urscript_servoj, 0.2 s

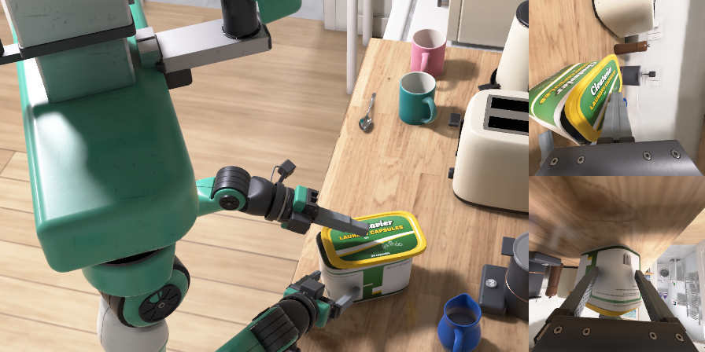R joints -19 -16 116 29 -47 -34, 325 6 59, 62 60 -52, -70 72 0, 68. L joints -22 -13 128 -1 -49 -89, 387 44 150, 86 -34 -39, 36 -14 92, 0. Torso joints 471. Base. Camera 29 -880 1313, 14 68 -72, 96 -27 -7
servoj([-0.3370, -0.2820, 2.0266, 0.5091, -0.8261, -0.5950]) # right
rq_move(38) # right
servoj([-0.3871, -0.2195, 2.2364, -0.0099, -0.8473, -1.5578]) # left
rq_move(255) # left
set_torso([0.471])
set_base([0.000, 0.000, 0.0000])

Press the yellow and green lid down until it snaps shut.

servoj([-0.3597, -0.1790, 2.1784, 0.0245, -0.8293, -1.5906]) # left
